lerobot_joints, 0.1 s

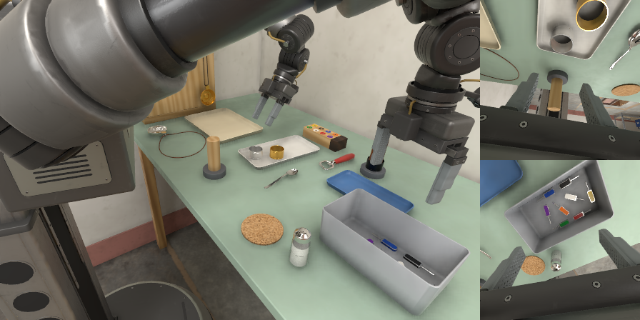R joints 121 30 -123 93 -72 26 149, 563 -288 215, 0 0 -100, 0 -100 0, 110. L joints 107 13 -129 73 -74 56 153, 511 189 141, -52 -14 -85, 21 -98 3, 62. Torso joints 678. Base. Camera 172 -565 471, 29 81 -51, 95 -33 1
{"right_j1.pos": 121.0, "right_j2.pos": 30.4, "right_j3.pos": -123.4, "right_j4.pos": 92.9, "right_j5.pos": -72.2, "right_j6.pos": 25.5, "right_j7.pos": 148.7, "right_grip.pos": 100, "left_j1.pos": 107.2, "left_j2.pos": 13.4, "left_j3.pos": -129.2, "left_j4.pos": 73.4, "left_j5.pos": -74.0, "left_j6.pos": 56.3, "left_j7.pos": 153.3, "left_grip.pos": 56, "t1.pos": 678.0, "forward.pos": 0.0, "left.pos": 0.0, "turn_left.pos": 0.0}

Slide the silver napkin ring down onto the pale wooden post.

{"right_j1.pos": 121.1, "right_j2.pos": 30.5, "right_j3.pos": -123.3, "right_j4.pos": 93.0, "right_j5.pos": -72.2, "right_j6.pos": 25.5, "right_j7.pos": 148.8, "right_grip.pos": 100, "left_j1.pos": 102.1, "left_j2.pos": 9.9, "left_j3.pos": -134.7, "left_j4.pos": 66.6, "left_j5.pos": -75.1, "left_j6.pos": 64.0, "left_j7.pos": 148.8, "left_grip.pos": 56, "t1.pos": 678.0, "forward.pos": 0.1, "left.pos": 0.0, "turn_left.pos": 0.0}
